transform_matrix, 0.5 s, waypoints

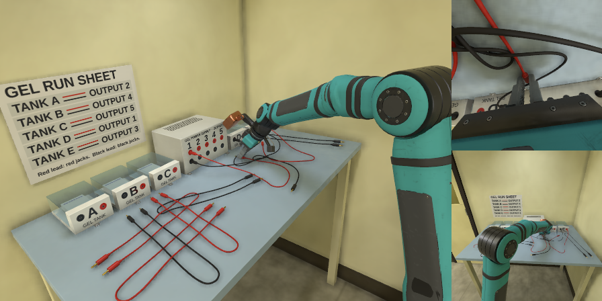R 736 -453 17, 58 -5 -81, 8 100 0, 11. Camera 258 506 505, 46 -80 -40, -88 -47 -7
matrix: -0.808 0.081 0.584 0.736 0.067 0.997 -0.046 -0.453 -0.585 0.002 -0.811 0.017; gripper: 0.011

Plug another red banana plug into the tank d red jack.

matrix: -0.846 0.081 0.527 0.727 0.069 0.997 -0.043 -0.453 -0.529 0.000 -0.849 0.027; gripper: 0.006
